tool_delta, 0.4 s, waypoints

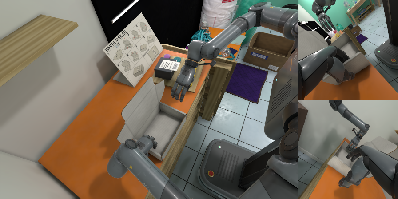R 81 645 475, -17 97 -17, -53 -24 -81, 76, tips 16 0 124, 28 92 125, 6 93 125, -17 93 121. L -102 732 221, 6 99 9, -55 11 -83, 31, tips 17 -23 124, 26 -71 125, 6 -70 124, -15 -72 121. Camera 1641, -12 81 57, 99 14 0

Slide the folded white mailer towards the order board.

R500499500500500500501t500500500i500500500m500500500r500500500 L500499500500500500489t500494500i499506500m500504501r500505500
